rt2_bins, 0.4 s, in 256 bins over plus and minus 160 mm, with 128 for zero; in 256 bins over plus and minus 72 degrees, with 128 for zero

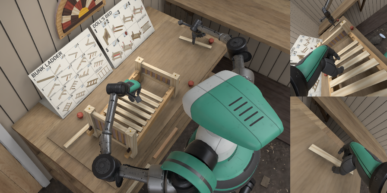R 493 -716 47, 0 0 -100, 17 -99 0, 34, tips 15 13 124, 15 81 125, 6 43 74, -10 40 66, -21 39 60. L 478 -64 171, 0 -7 -100, -6 100 -7, 15, tips 15 -26 124, 15 -68 125, 7 -43 74, -10 -41 66, -22 -39 60. Base. Camera -39 560 1320, 34 -46 -82, -81 -59 0

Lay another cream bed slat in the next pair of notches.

0 128 127 115 129 127 128 194 128 132 128 128 123 128 128 128 128 128 128 128 128 128 128 128 128 128 128 128 128 214 128 128 128 128 128 128 128 128 128 128 128 128 128 128 128 128 128 128
